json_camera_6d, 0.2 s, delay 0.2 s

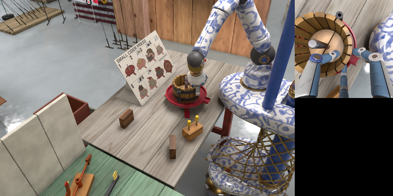R 259 -58 1300, 20 44 88, 85 37 -37, 41, tips 0 -21 147, 28 16 146, -28 16 147. Base. Camera 914, -8 -78 -62
{"arm": {"position": [0.259, -0.058, 1.300], "rotation": [0.487, -0.821, 0.299, 0.851, 0.369, -0.374], "gripper": 0.041, "thumb": [0.000, -0.021, 0.147], "index": [0.028, 0.016, 0.146], "middle": [-0.028, 0.016, 0.147]}, "base": [0.000, 0.000, 0.000]}

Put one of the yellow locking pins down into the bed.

{"arm": {"position": [0.259, -0.074, 1.276], "rotation": [0.516, -0.801, 0.304, 0.836, 0.392, -0.385], "gripper": 0.046, "thumb": [0.000, -0.031, 0.147], "index": [0.027, 0.016, 0.147], "middle": [-0.027, 0.016, 0.147]}, "base": [0.000, 0.000, 0.000]}
